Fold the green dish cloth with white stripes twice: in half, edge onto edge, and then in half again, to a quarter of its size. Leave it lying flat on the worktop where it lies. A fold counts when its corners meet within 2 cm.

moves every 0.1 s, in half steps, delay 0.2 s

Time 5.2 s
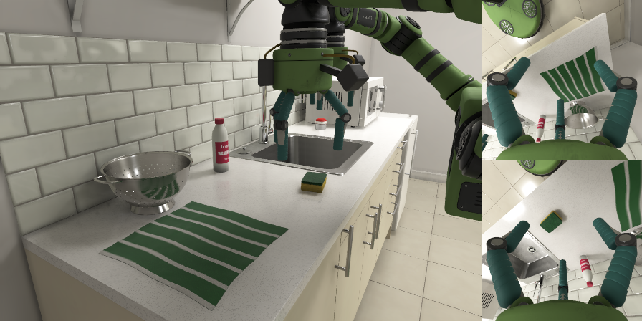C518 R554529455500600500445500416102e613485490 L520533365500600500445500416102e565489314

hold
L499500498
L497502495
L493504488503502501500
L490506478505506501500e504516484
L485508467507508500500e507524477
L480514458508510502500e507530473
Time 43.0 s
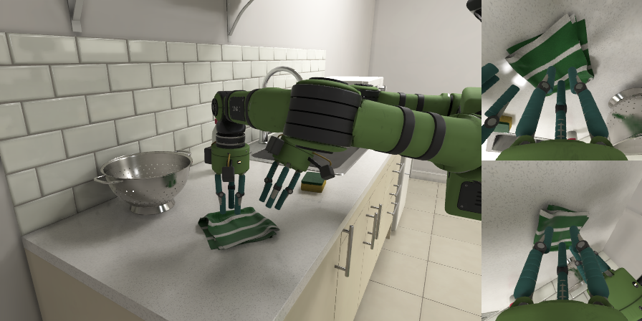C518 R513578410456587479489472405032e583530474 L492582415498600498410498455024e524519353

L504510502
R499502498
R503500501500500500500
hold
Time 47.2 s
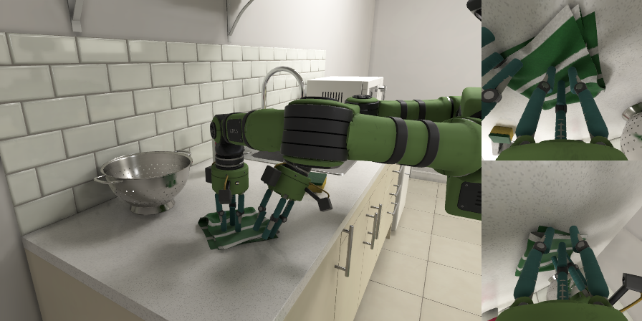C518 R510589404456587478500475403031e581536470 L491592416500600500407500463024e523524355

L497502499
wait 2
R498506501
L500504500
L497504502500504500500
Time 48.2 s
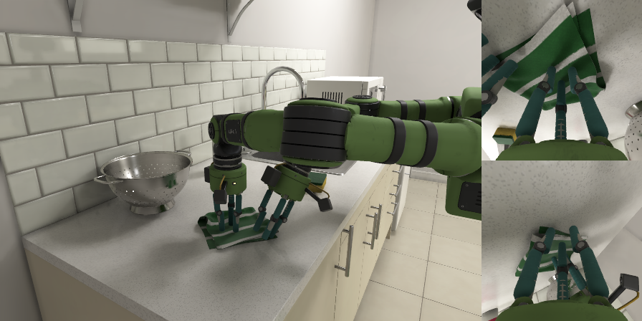C518 R510590404456587478500475403031e581536470 L490592417500600500405500468024e523525356

L490504503500508500500
hold
hold
hold
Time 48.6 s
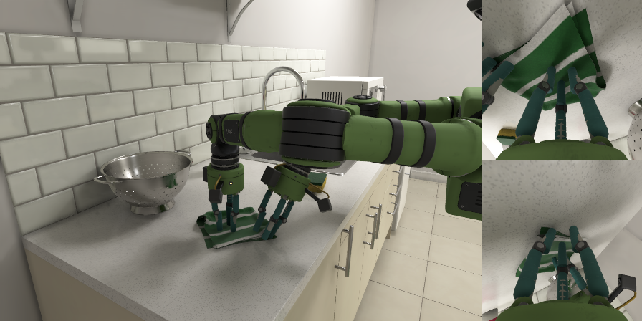C518 R510590404456587478500475403030e581536470 L489592417500600500404500472024e522525357

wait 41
L498502501
L498500501
L495500503500502500500
L493500504500506500500
L493500504500508500500
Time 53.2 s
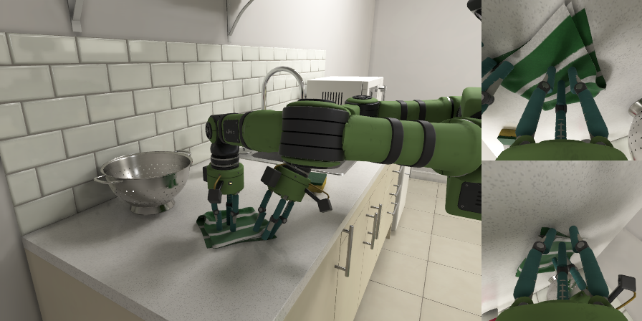C518 R510590404456587478500475403030e581536470 L489592417500600500404500472024e522525357

L493500504500508500500
L493500504500506500500
L494502506500506500500
hold
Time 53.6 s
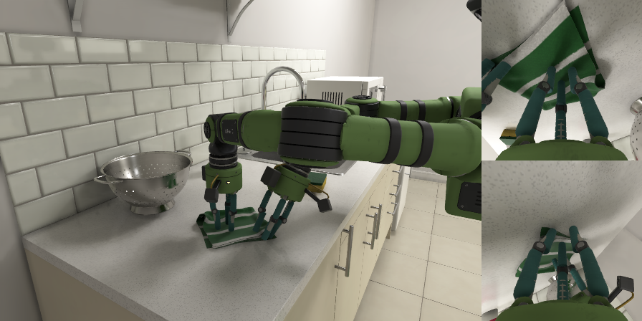C518 R510590404456587478500475403030e581536470 L487592418500600499403500476024e522525359

hold
hold
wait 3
L497502499
hold
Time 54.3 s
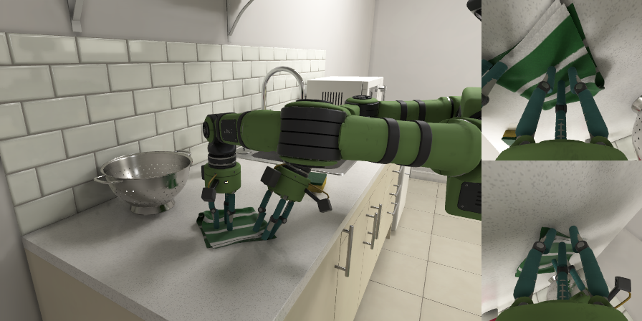C518 R510590404456587478500475403030e581536470 L487592419500600499402500478024e522525359

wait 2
R501486497 L498484501
R503466494 L500466500
R510442494 L499444498
R521430497 L500432493
R535424505 L498422489e508464493
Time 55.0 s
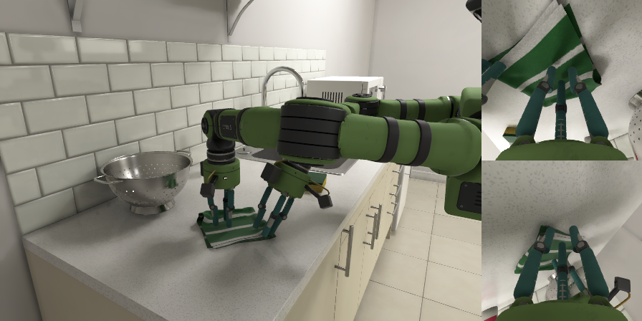C518 R511585404456587478500475403032e582533470 L487587419500600500402500478024e523523359

R547424509 L495418484e509460492
R557428518 L495420480
R561434525 L495422475
R567442530500500500500 L495426475
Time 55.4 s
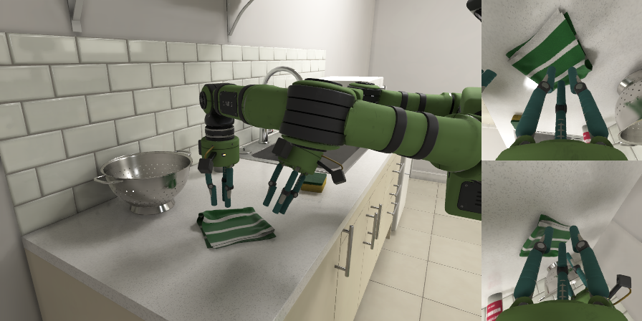C518 R519571405455587478500475403032e584525475 L486572416500600500402500478024e524517357

R565452531 L493434476
R546470524 L495456484
R522488510 L498480492
hold
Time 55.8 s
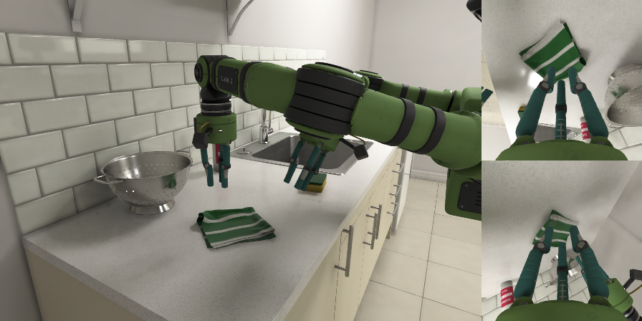C518 R530562410455586478500475403032e588519485 L485560412500600500402500478024e525513356

hold
hold
L491516512498508513476
L482530525497516527500
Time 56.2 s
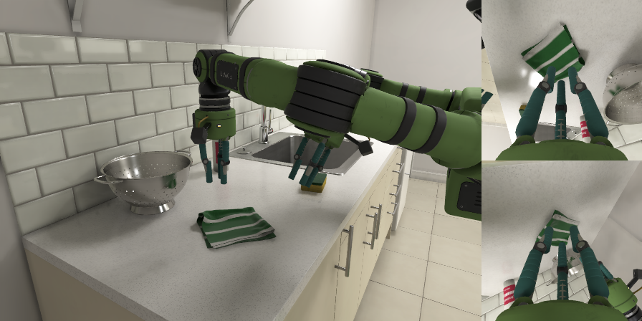C518 R530562410455587478500475403032e588519485 L485560411500600500402500478024e525513356

L474542531497522534500
L473546532498522536500
L469556534499522533500e495510508
L467566538498520532500
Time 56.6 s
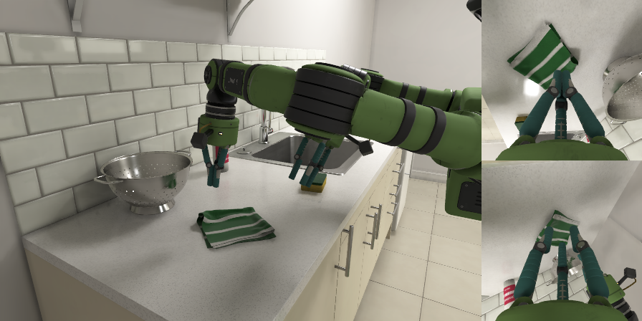C518 R531562411455587478500475403032e588519485 L480567417479598499403479492002e525514356

L465572539497516527500
L468570537499512522500
L476560530
L484548524
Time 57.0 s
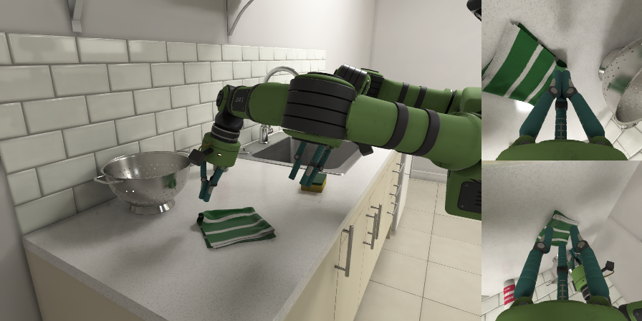C518 R531562411455587478500475403032e588519485 L474580424464593500407464502002e524518360

L488536519
L491530519
L492526514
L494528510
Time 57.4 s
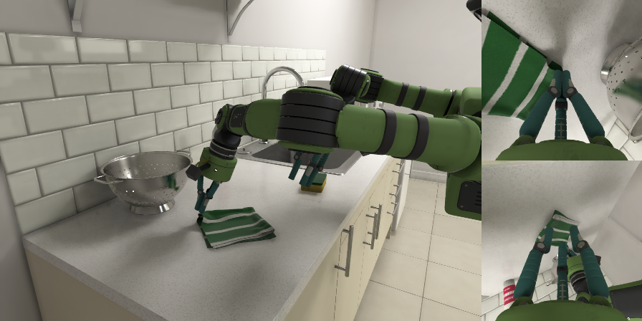C518 R531562410455587478500475403032e588519485 L472586427463593501407463502002e523522364

L495528508
R500500500 L497526506
L499516503
L501508502
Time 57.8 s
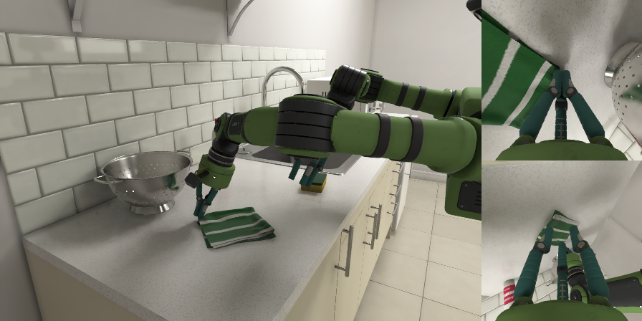C518 R531562410455587478500475403032e588519485 L471592429463593501407463502002e522525367

hold
hold
L500478500
L503452498500502500528e503474494
L508424493e507458484
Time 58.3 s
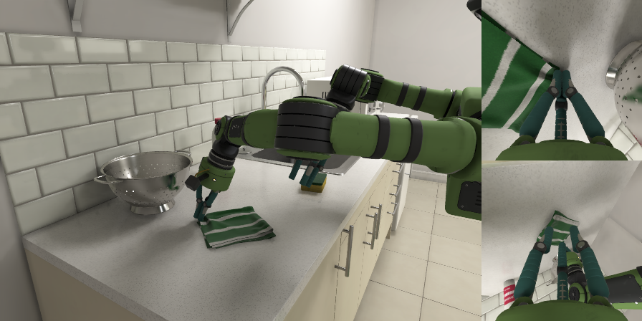C518 R531562411455587478500475403032e588519485 L471592429463593501407463502002e522525367

L515414482
L525412467
L533416453500498500520
L538424443
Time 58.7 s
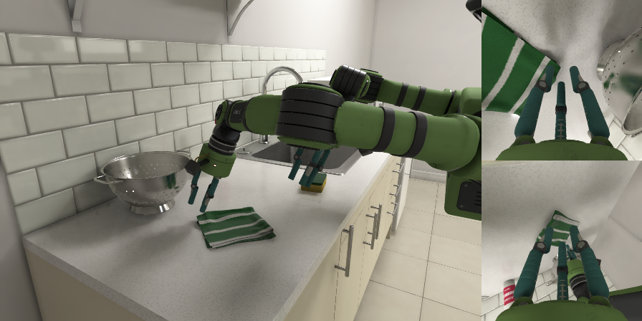C518 R531562411455587478500475403032e588519485 L474577426462593501407462502030e524518362

L538430438
L537436432499500498500
L535444433e522480434
L523464452
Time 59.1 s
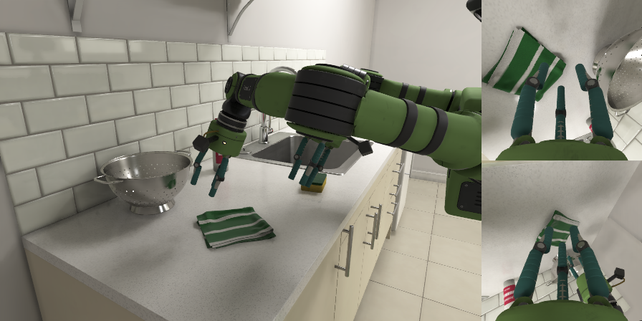C518 R531562411455587478500475403032e588519485 L480565417462593501407462502050e527513349

L512484477
hold
hold
hold
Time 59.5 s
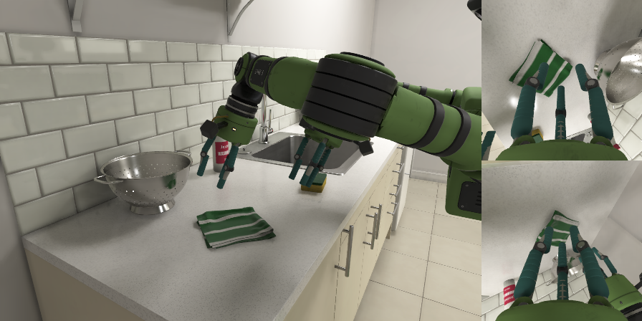C518 R531561410455587478500475403032e588519485 L484558409463593501407463502050e529511343

L499516494497514495476
L498530485494528490500
L496542481494538485500
L495542480493540483500
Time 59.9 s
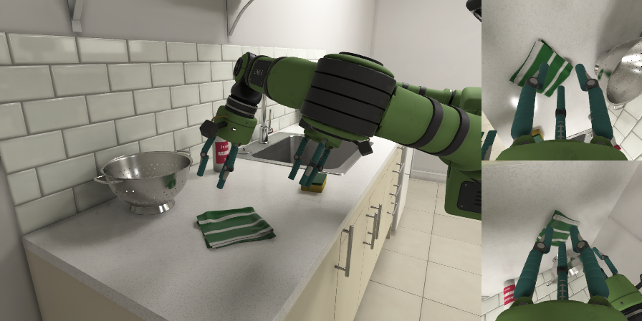C518 R531562411455587478500475403032e588519485 L484561408466594502407466510027e529512342

L496544481493540483500
L497544483491538484500
L497544483492538486500
L497544483492538486500
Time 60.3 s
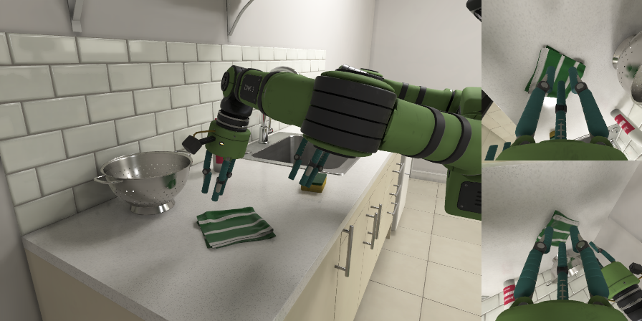C518 R531562411455587478500475403032e588519485 L483568405475597505409475532026e528517340

L496544481494540485500
L496544481493540483500e496512505
L497546483493540483500
L498548485491538484500
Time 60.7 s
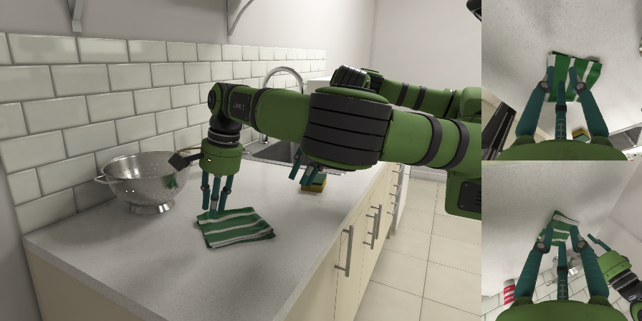C518 R531562411455587478500475403032e588519485 L482577401487599504419487557026e527520340

L500552484491538484500
L497552483492536486500
L497536488497526490500
hold
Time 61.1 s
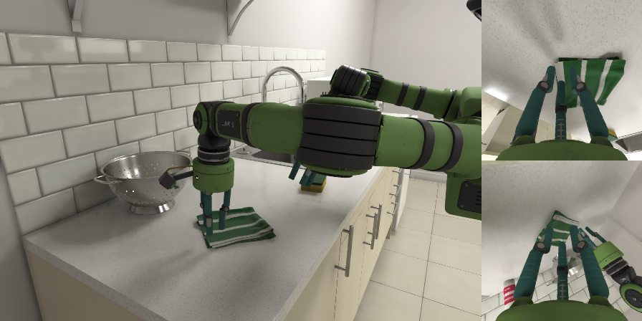C518 R531562411455587478500475403032e588519485 L482585399497600501432497574026e526524343

L500502500
hold
hold
L500512500498500501500
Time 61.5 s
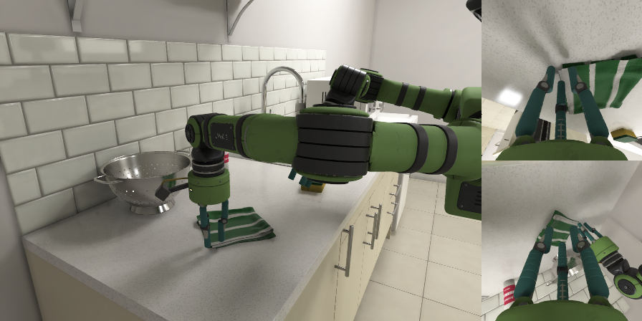C518 R531562411455587478500475403032e588519485 L482589398500600501439499579026e525525343

L501522497
L501526497497498499500
L502518499499498498496
L501510502
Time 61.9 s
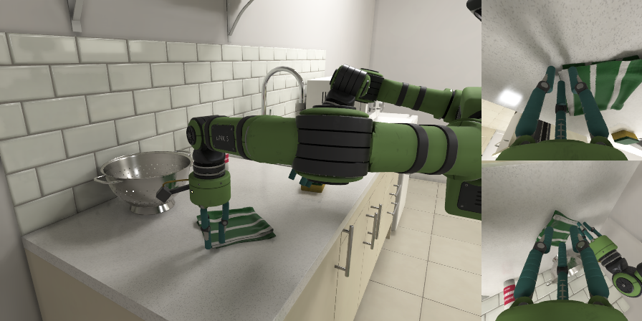C518 R531562411455587478500475403032e588519485 L482591398500600500439500579026e525526343

L501508502500500500493
hold
L498506501500500500497
hold
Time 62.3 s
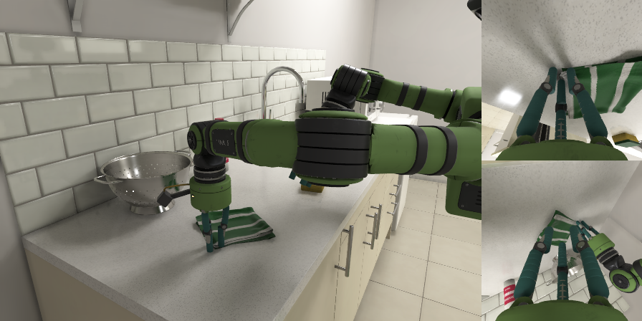C518 R531561411455587478500475403032e588519485 L482592398500600500438500579018e525526344

hold
L500506500
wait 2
L500494500
L500480500498500501525
L500464500
